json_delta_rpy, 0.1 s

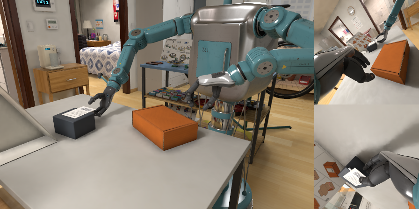R 674 -193 76, 90 43 0, -1 0 -100, 25, tips 15 28 124, 21 67 125, 4 68 125. L 455 238 171, 12 -31 -94, -70 64 -30, 31, tips 15 -24 125, 21 -69 125, 4 -70 125. Base. Camera 968 713 415, -55 -76 -34, -81 58 1

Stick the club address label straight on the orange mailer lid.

{"right": {"position": {"x": 3.9, "y": 1.9, "z": 0.3}, "rotation": {"roll": 0.1, "pitch": -0.3, "yaw": 0.1}, "grip": 0.17, "index": {"index_x": 0.0, "index_y": -1.1, "index_z": 0.0}, "middle": {"middle_x": 0.0, "middle_y": -1.1, "middle_z": 0.0}}}
